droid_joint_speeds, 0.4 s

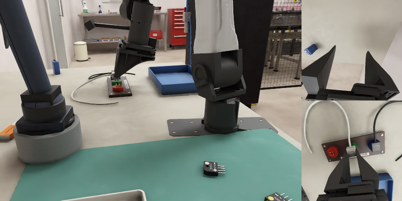R joints 28 10 115 52 78 109, 316 -78 43, -5 21 -98, 99 16 -1, 19. L joints -1 28 72 83 88 2, 397 296 114, -6 -4 -100, -5 100 -3, 75. Camera -360 -160 220, 93 -2 -36, -3 -100 -2

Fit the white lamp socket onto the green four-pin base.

[-0.01, 0.00, 0.03, -0.05, -0.01, 0.00, 0.88, 0.00, 0.00, 0.00, 0.00, 0.00, 0.00, 0.00]
